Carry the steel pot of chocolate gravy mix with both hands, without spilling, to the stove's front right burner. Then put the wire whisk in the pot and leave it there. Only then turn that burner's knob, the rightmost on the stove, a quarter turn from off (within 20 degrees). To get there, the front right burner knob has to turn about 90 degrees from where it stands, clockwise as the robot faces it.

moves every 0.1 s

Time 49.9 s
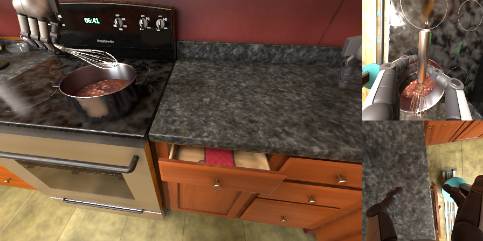C543 R601551327526596495482499402086t500447645i523603629m500551646r477603629e628494259 L402539379474595515508486599015t500516644i523483646m500483647r477483646e378507301

L510527499500500505500
L514533499500500505500
L516536499500500505500
L514535499500500505500
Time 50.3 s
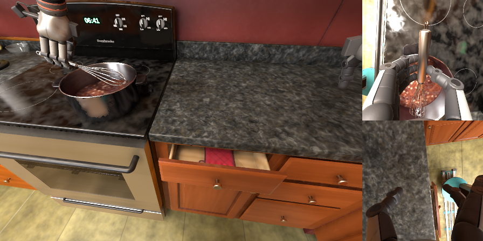C543 R601551327526596495482499402086t500447645i523603629m500551646r477603629e628494259 L408554378466593516509487599015t500516644i523483646m500483647r477483646e378510303

L511529499500501504500
L508521499500501502500
L505514499500500501500e502500502
L503510499
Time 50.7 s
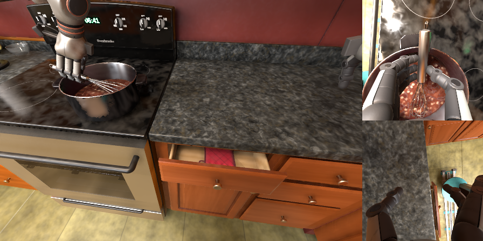C543 R601551327526596495482499402086t500447645i523603629m500551646r477603629e628494259 L411564378462591516511487599015t500516644i523483646m500483647r477483646e379512306

L502507499
L501504500
hold
L500500500
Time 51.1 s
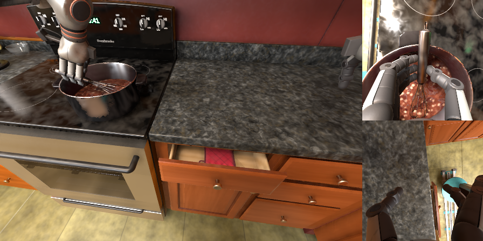C543 R601551327526596495482499402086t500447645i523603629m500551646r477603629e628494259 L412566378462591516510487599015t500516644i523483646m500483647r477483646e379512306

hold
hold
hold
hold
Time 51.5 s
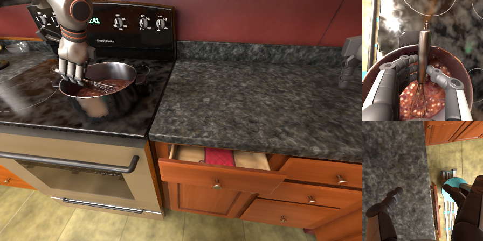C543 R601551327526596495482499402086t500447645i523603629m500551646r477603629e628494259 L412566378462591516511487599015t500516644i523483646m500483647r477483646e379512306

hold
hold
Lt500494498i500504499m500505498r500504499
L499500500t500501500i500501500m500501500r500501500
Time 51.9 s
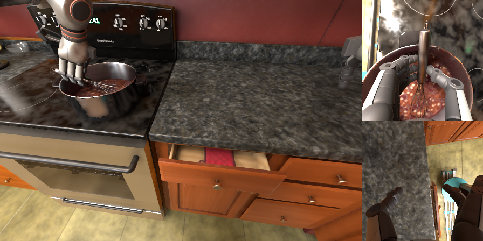C543 R601551327526596495482499402086t500447645i523603629m500551646r477603629e628494259 L412566378462591516511487599015t500516644i523483646m500483647r477483646e379512306

Li500499500m500499500r500499500
Lt500501500i500498500m500498500r500498500
Lt500501500i500497500m500497500r500497500
Lt500502500i500497500m500497500r500497500
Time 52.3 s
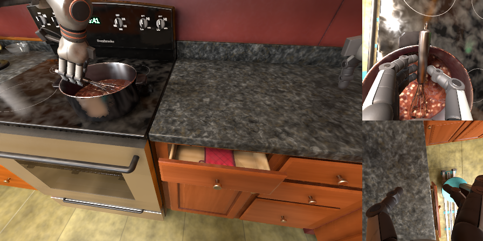C543 R601551327526596495482499402086t500447645i523603629m500551646r477603629e628494259 L411566378462591516511487599019t500518644i523481646m500481647r477481646e379513306

Lt500507500i500495500m500495500r500495500
hold
hold
hold
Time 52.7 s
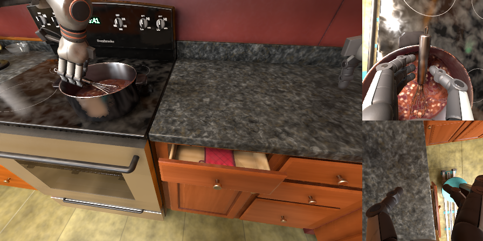C543 R601551327526596495482499402086t500447645i523603629m500551646r477603629e628494259 L411566378462591516511487599029t500524645i523477646m500477647r477477646e379513306

L502497500
L504491499
L507481497
L510470495
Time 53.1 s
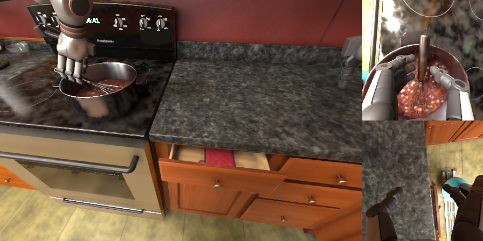C543 R601551327526596495482499402086t500447645i523603629m500551646r477603629e628494259 L413562377462591516511487599031t500525644i523476646m500476647r477476646e380511306

L515467496501499499500
L521471501504497496500
L524479505506496491500t500502500i500499500m500499500r500499500
L522489509508494488500
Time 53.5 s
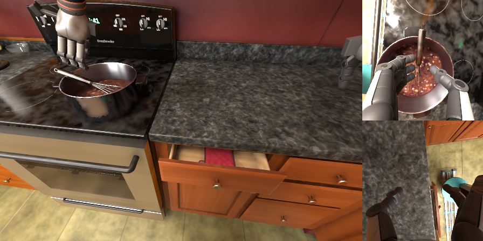C543 R601551327526596495482499402086t500447645i523603629m500551646r477603629e628494259 L420551377465592519507483598031t500525644i523476646m500476647r477476646e384506306

L519494510510493487500
L519495510510493486500m500499500
L519495510510493485500e495502497
L519495510510493486500
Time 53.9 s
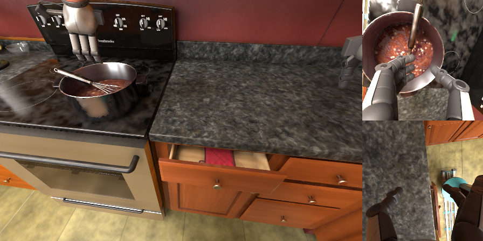C543 R601551327526596495482499402086t500447645i523603629m500551646r477603629e628494259 L431547382484594530490468594034t500527645i523475646m500475647r477476646e383507306

L519494509511493486500
L518495510511494486500
L518495509510494486500
L519495509510493485500
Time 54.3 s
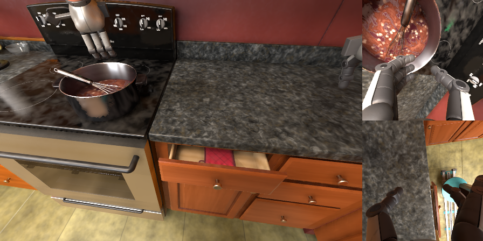C543 R601551327526596495482499402086t500447645i523603629m500551646r477603629e628494259 L438545386497591542475458587034t500527645i523475646m500475647r477476646e381509305

L519495510510493485500
L519495510510493486500
L518496510510493486500
L518496512511494486500
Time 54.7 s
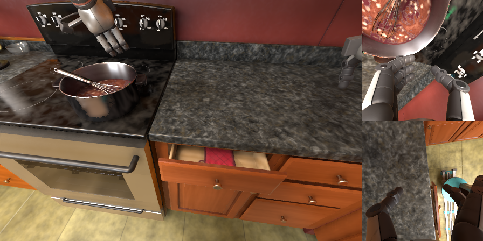C543 R601551327526596495482499402086t500447645i523603629m500551646r477603629e628494259 L448543391512581557454453575034t500527645i523475646m500475647r477476646e379511305

L517496513511494486500
L516497515510493486500
L515498517510493486500
L515497519511493486500e502501503
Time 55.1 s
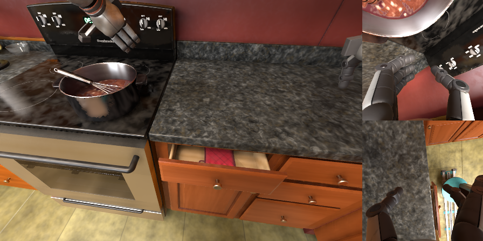C543 R601551327526596495482499402086t500447645i523603629m500551646r477603629e628494259 L455541398521568571437454562034t500527645i523475646m500475647r477476646e379513306

L514497521511493486500e504501504
L513498523510494486500e506502507
L512500525510494486500
L512500527511493486500
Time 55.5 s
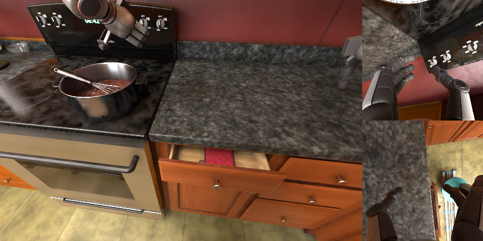C543 R601551327526596495482499402086t500447645i523603629m500551646r477603629e628494259 L461540409526551582422460549034t500527645i523475646m500475647r477476646e381514309

L511500529511493486500
L510499530510493486500
L508500532510492486500
L508501534511492486500e518510518
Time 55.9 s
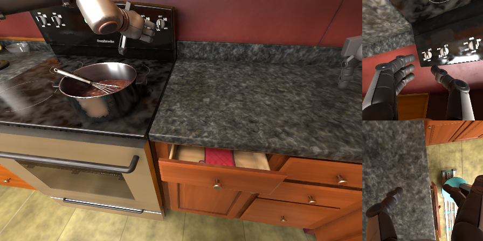C543 R601551327526596495482499402086t500447645i523603629m500551646r477603629e628494259 L466539422525532591410472534034t500527645i523475646m500475647r477476646e387517316

L508501535511493486500e520512519
L509500534511493486500e520520521
L509500534511492486500e520532524
L509500534511492486500e521540525
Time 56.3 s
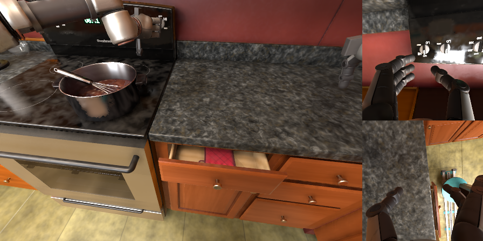C543 R601551327526596495482499402086t500447645i523603629m500551646r477603629e628494259 L470538437520513597403488521034t500527645i523475646m500475647r477476646e396526325

L507501530509493488500e520538521
L504501522507495492500e516534516
L502500513505496495500e510524509
L500500505e505510504
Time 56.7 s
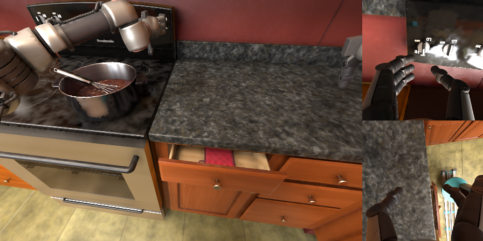C543 R601551327526596495482499402086t500447645i523603629m500551646r477603629e628494259 L472539447514501599401500514034t500527645i523475646m500475647r477476646e403539331

L499500501
hold
hold
L501502504t500496500i500504500m500504499r500503500
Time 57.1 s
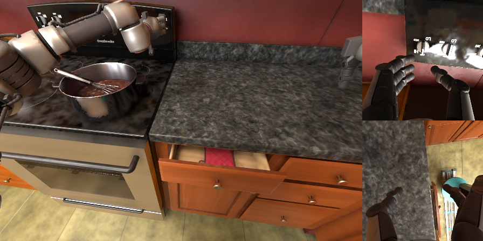C543 R601551327526596495482499402086t500447645i523603629m500551646r477603629e628494259 L472539447513500599401500513034t500527645i523475646m500475647r477476646e403540332

L502503509t500495499i500502500m500503499r500502500e506508503
L503506516t500499500m500502500r500501500e512513506
L503509522t500498500i500501500m500501500r500501500e517517508
L503509523t500491498i500505499m500505499r500505499e519516508
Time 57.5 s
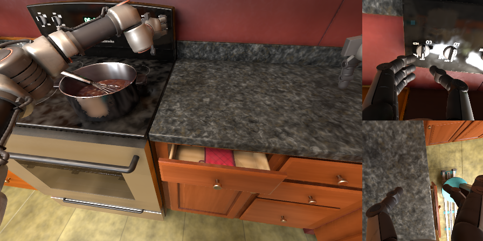C543 R601551327526596495482499402086t500447645i523603629m500551646r477603629e628494259 L473541454513500599401500513029t500524644i523478646m500477646r477477646e408545334

L502507520t500499500i500501500m500501500r500500501
L503504518t500493498i500504499m500504499r500504499
L503501516t500503502i500499501m500499501r500499501
L502500513
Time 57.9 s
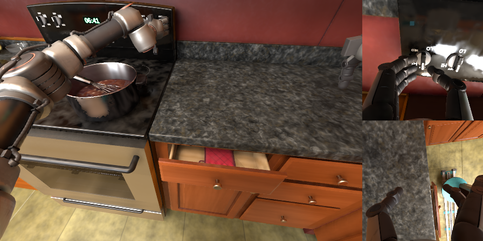C543 R601551327526596495482499402086t500447645i523603629m500551646r477603629e628494259 L474543461513500599401500513021t500519643i523481646m500480646r477480646e416547337

L501500509
L500500505t500502500
Lt500501500
L500499500
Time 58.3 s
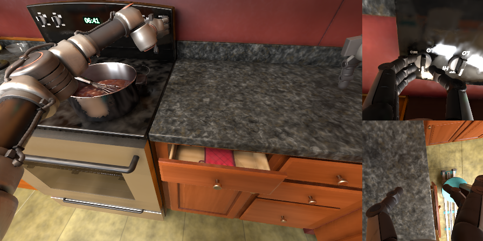C543 R601551327526596495482499402086t500447645i523603629m500551646r477603629e628494259 L474543465513500599401500513026t500523645i523479647m500479647r477479647e419547337

Lt500497500i500504500m500503500r500503500
Lt500495500i500506500m500505500r500506500
Lt500495500m500505500
Lt500495500i500506500m500505500r500506500
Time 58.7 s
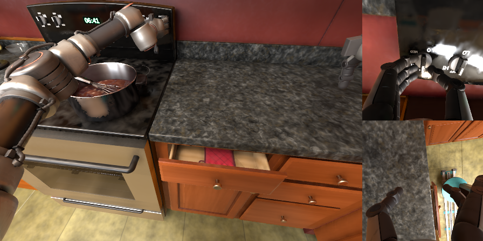C543 R601551327526596495482499402086t500447645i523603629m500551646r477603629e628494259 L474543465513500599401500513020t500520645i523483647m500482647r477482647e419547337

Lt500495500i500506500m500505500r500506500
Lt500495500i500506500m500505500r500506500
Lt500495500i500506500m500506500r500506500
Lt500495500i500501500m500506500r500506500
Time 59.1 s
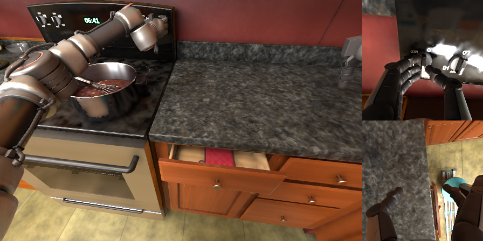C543 R601551327526596495482499402086t500447645i523603629m500551646r477603629e628494259 L474543464513500599401500513009t500515645i523489648m500488647r477490647e419547337

Lt500500499i500500499m500501500r500506500
Lt500495498i500505498m500503499r500502499
Lt500487494i500510496m500507496r500504497
Lt500480491i500514495m500512495r500507496
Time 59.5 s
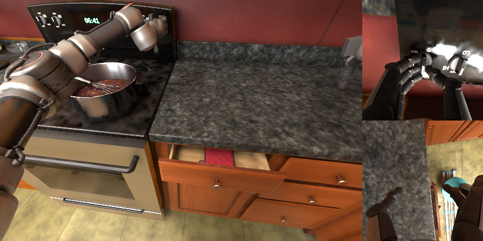C543 R601551327526596495482499402086t500447645i523603629m500551646r477603629e628494259 L474543464513500599401500513007t500513645i523489647m500489647r477495646e419547337

Lt500479490i500514495m500512495r500508496
Lm500513494
Li500514494
L500500500500500500500m500514494
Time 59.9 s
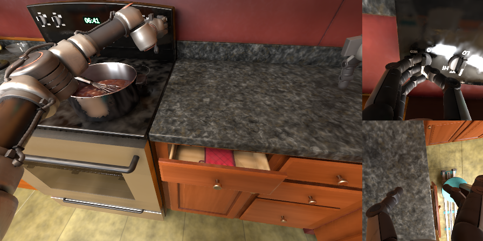C543 R601551327526596495482499402086t500447645i523603629m500551646r477603629e628494259 L474543465513500599401500513005t500512645i523489647m500489647r477502642e419547337

hold
L500500500500500501500
L501500500501500504500
L501500500501500509500
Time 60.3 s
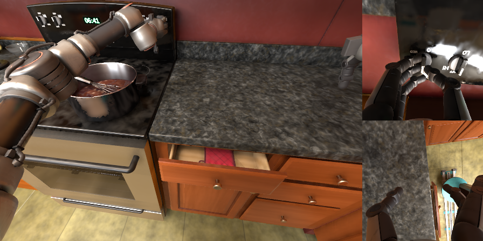C543 R601551327526596495482499402086t500447645i523603629m500551646r477603629e628494259 L474543465513500599401498513005t500512645i523490647m500489647r477502642e419546337

L502500500502500514500
L502500500502500517500e502489498
L502500499502500519500
L502500499503500520500
